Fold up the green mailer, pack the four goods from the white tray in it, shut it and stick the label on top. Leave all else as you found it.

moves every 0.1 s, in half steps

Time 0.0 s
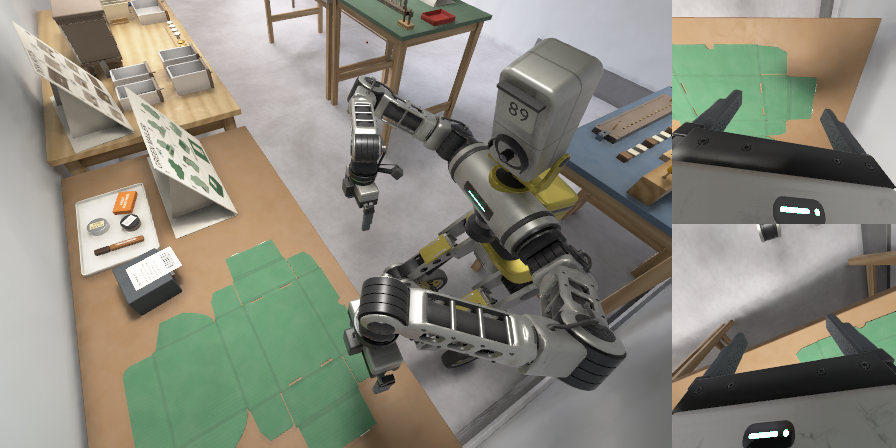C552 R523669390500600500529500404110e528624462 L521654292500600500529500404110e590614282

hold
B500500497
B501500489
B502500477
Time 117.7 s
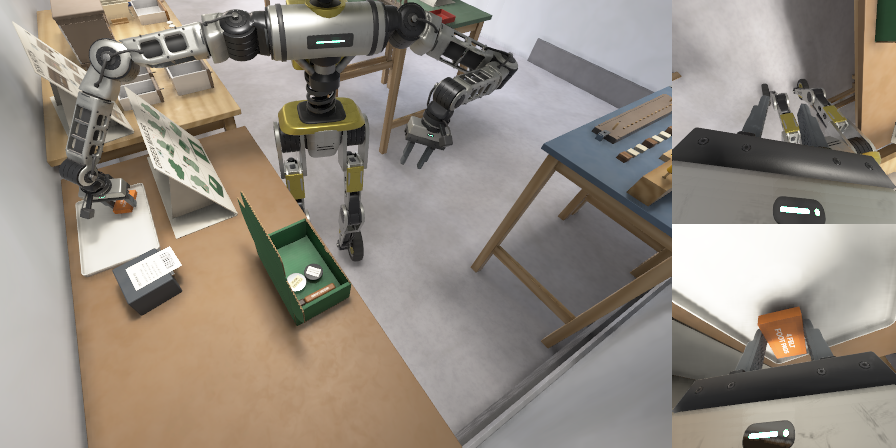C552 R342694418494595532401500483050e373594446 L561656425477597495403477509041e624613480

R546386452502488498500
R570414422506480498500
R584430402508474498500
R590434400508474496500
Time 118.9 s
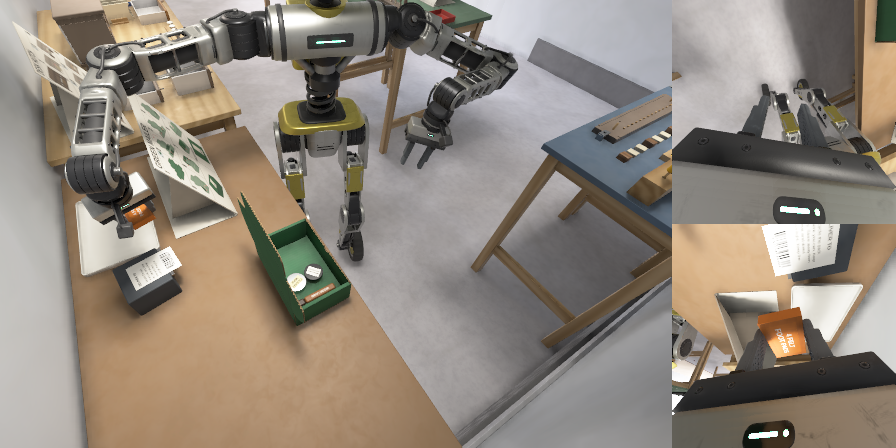C552 R396647368481592535425509434050e388588419 L561656425477597495403477509041e624613480

R626460546494458498500e496482506
R626462554494458496500e504482496
R628464556496458496500e516482484
R630464556496460496500e528476472
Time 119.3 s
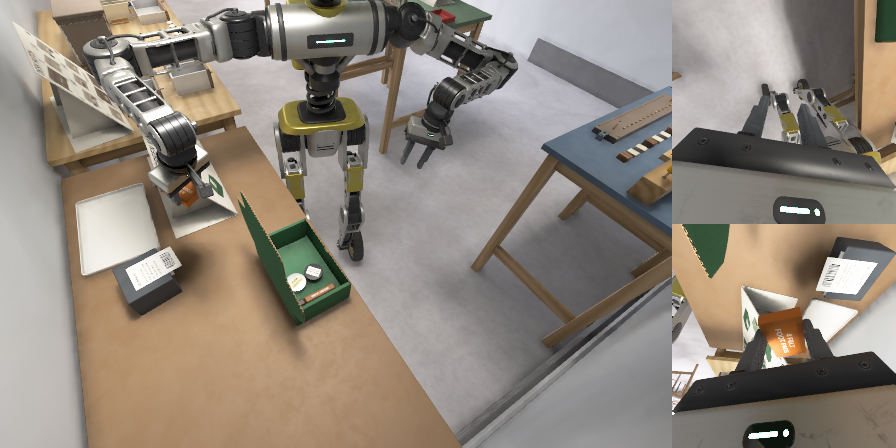C552 R420639377474593524447507416050e389585418 L561656425477597495403477509041e624613480

R630464556496460498500e544458462
R630464556496458498500e558436458
R630466556498458498500e576434454
R628476550498458496500e586452452
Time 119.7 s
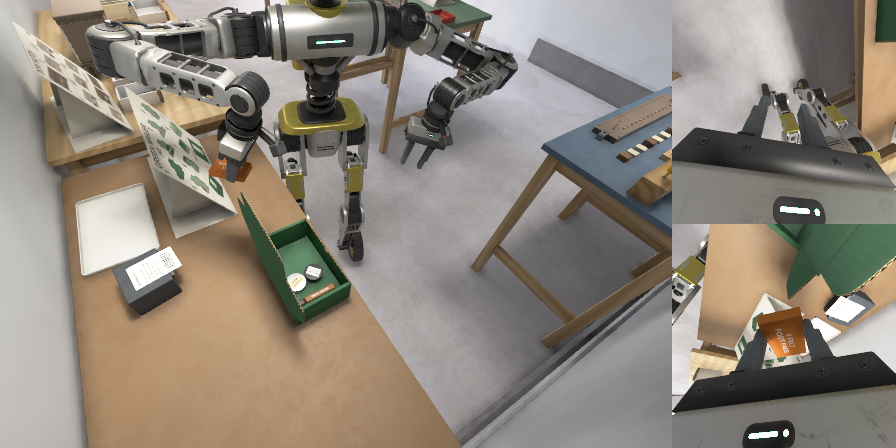C552 R452630389468594509480503402050e402573409 L561656425477597495403477509041e624613480

R612522520496452496500e588486452
R592572488498448498500
R564610458500450498500
R540626440498454498500
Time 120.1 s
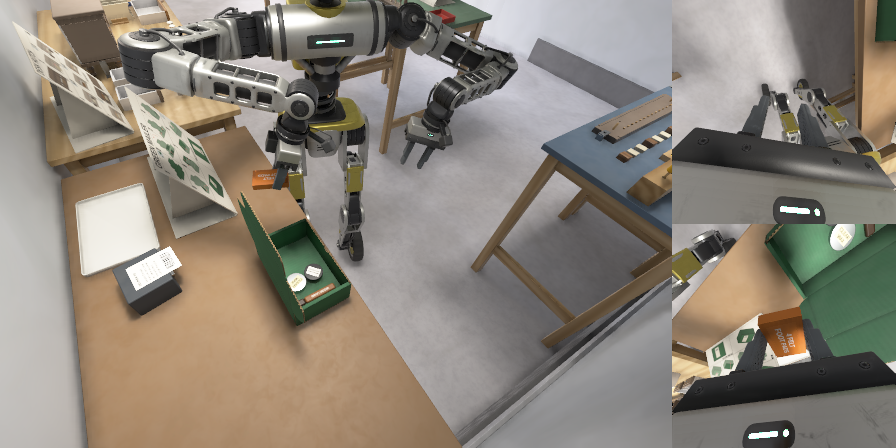C552 R472642388468595496516501401050e419576398 L561656425477597495403477509041e624613480

R526632434498456498500
R524630436498458498500
R522614444498464498500
R518590456498472498500
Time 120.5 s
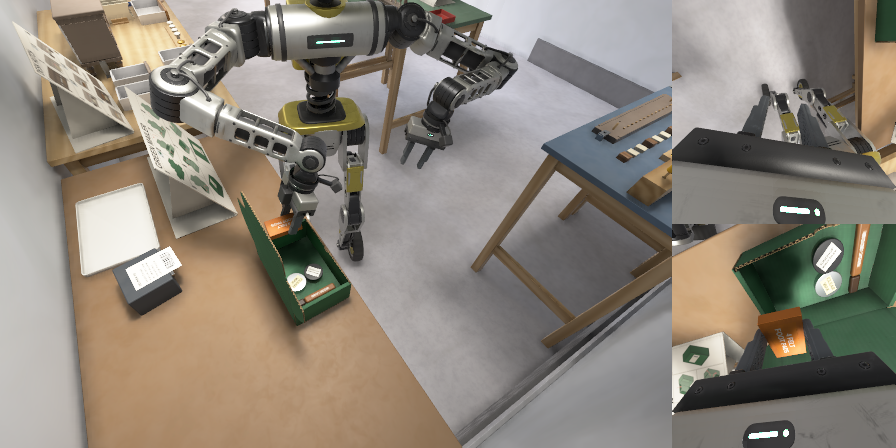C552 R477668375470595486544501410050e427589395 L561656425477597494403477509041e624613480

R508552476498484498500
hold
R498502498
hold
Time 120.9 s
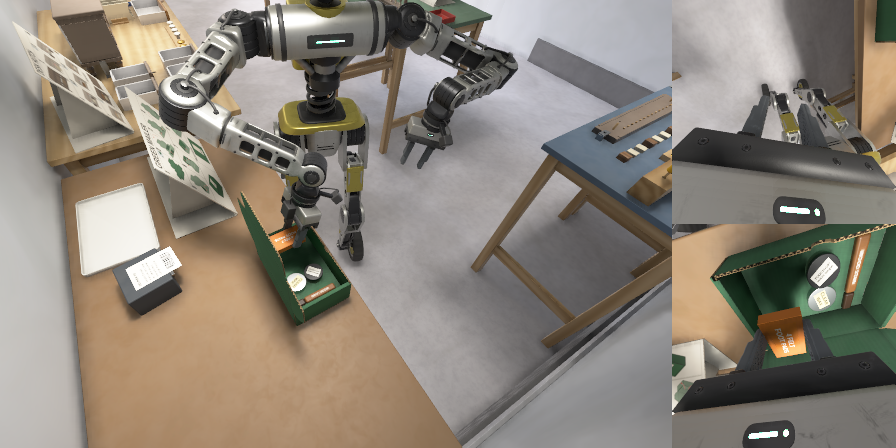C552 R478674372472595483551499414050e429592394 L561656425477597494403477509041e624613480

R500508500
R502544500
R502582500500498500500
R502596500500498500500
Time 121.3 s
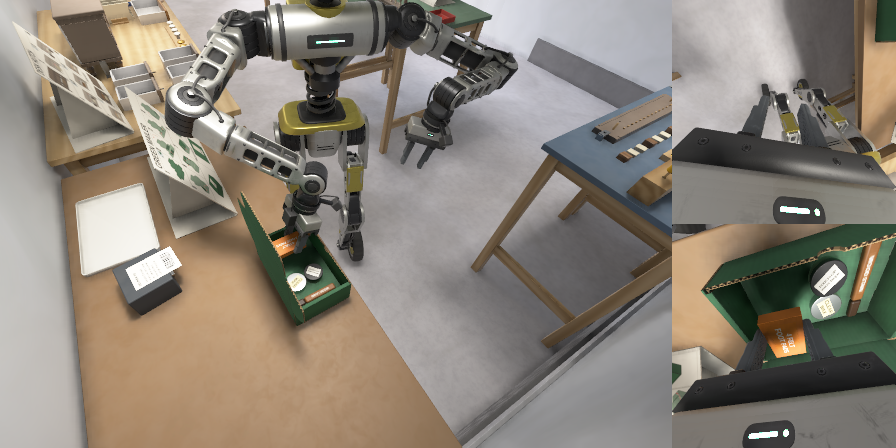C552 R478681372472595484551500414050e431598394 L561656425477597494403477509041e624613480

R500588500
R500566500
R500542500500500500510
R500520500500500500509
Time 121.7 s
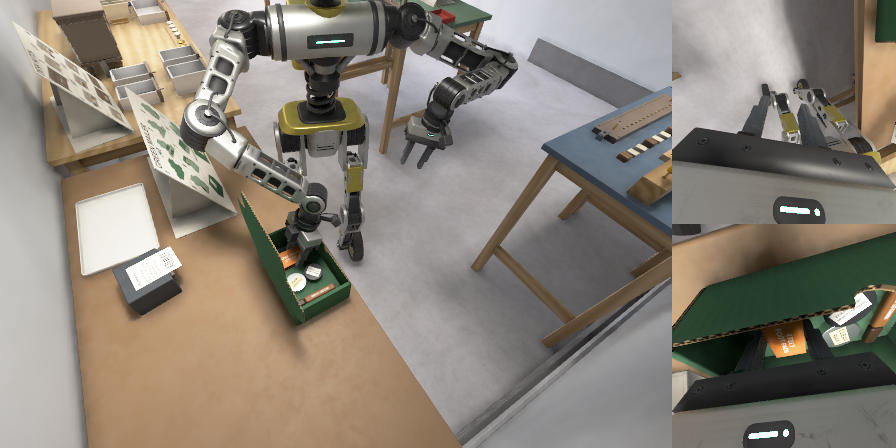C552 R478698371472595484551500414051e435606395 L561656425477597494403477509041e624613480

hold
hold
R500500500
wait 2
R500456500
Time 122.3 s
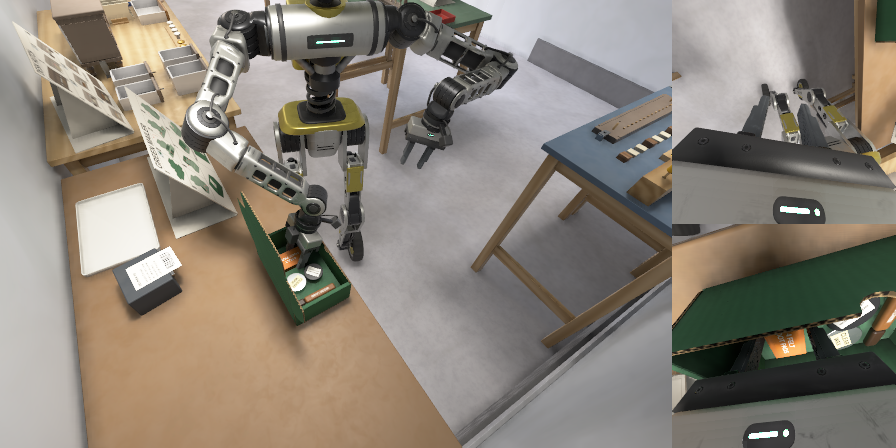C552 R479699371472595483551500414059e436607395 L561656425477597494403477509041e624613480

R500412502
R502390506
R502392514502496500497
R508416530506472498500
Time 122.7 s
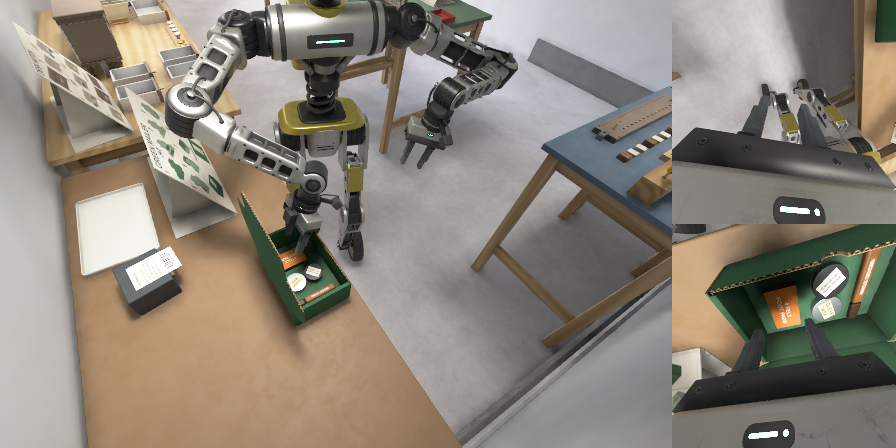C552 R479678373473595483552500415056e430595394 L561656425477597494403477509041e624613480

R514444548510446496500
R518460562512432494500
R520464568514430494496
R520466572514432494500
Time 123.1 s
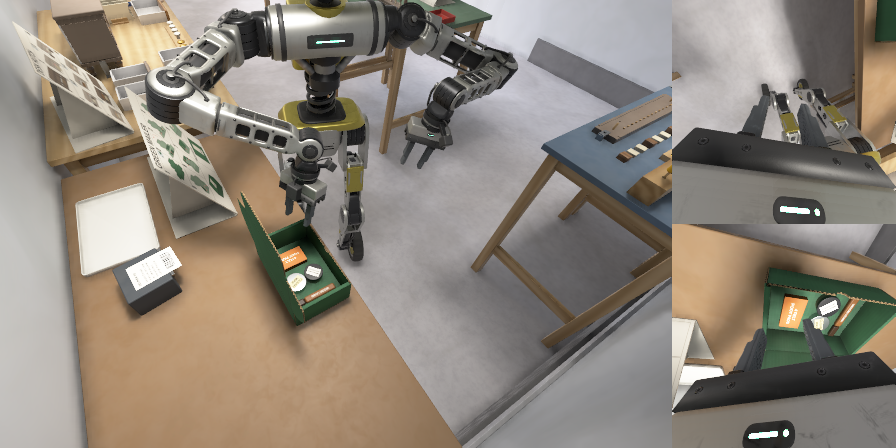C552 R482669383484597481581502441052e423588396 L561656425477597495403477509041e624613480

R520468572514432494500e484474506
R520468572514432492500
R516470568514438494500
R510480542508460496500
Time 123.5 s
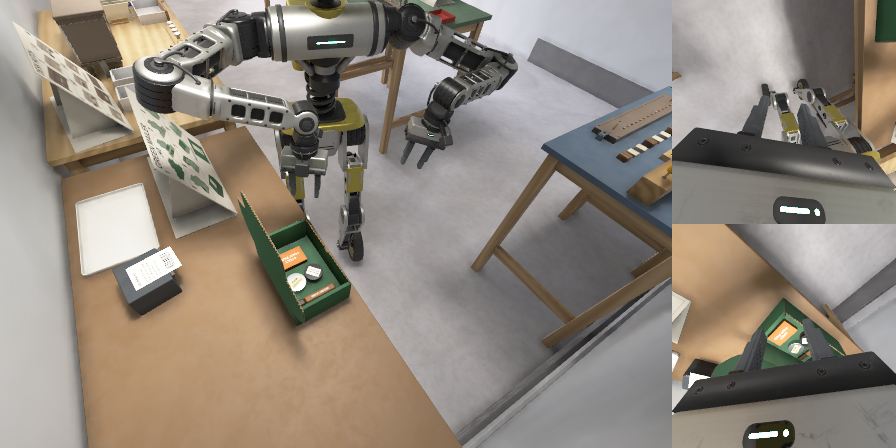C552 R487661401499599487600500494052e420584397 L561656425477597495403477509041e624613480

R504494514
hold
hold
B500500501
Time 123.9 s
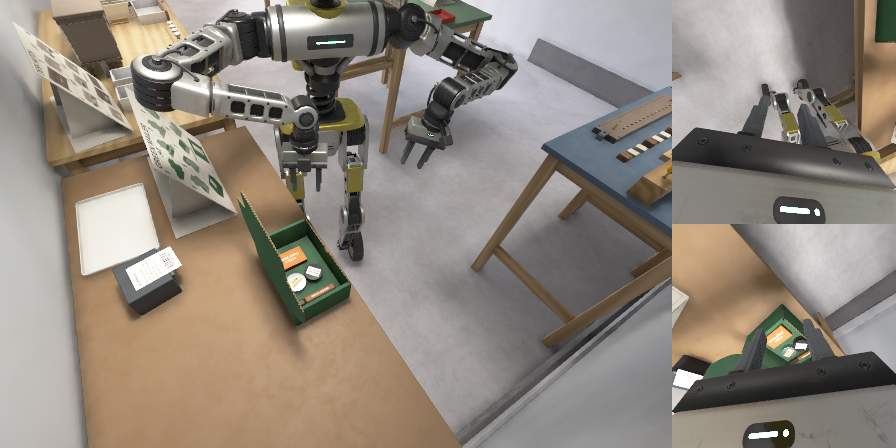C552 R488660402500599488600500501052e420583397 L561656425477597494403477509041e624613480

B499500509
R500500500 B498500524
B496500541
R502500502 L502500502 B495500555
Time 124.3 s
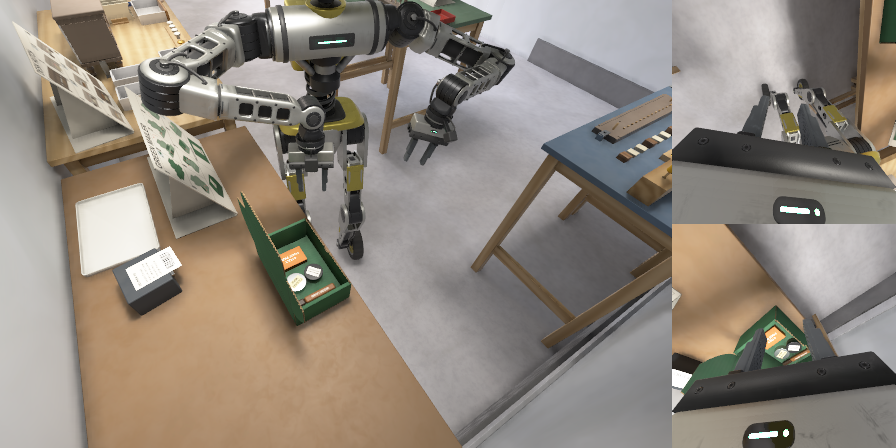C552 R493660403501599488600500507052e426583393 L565656430477597493403477503041e624613489

B494500563
R502500500 B494499567
B494499567
B494500561
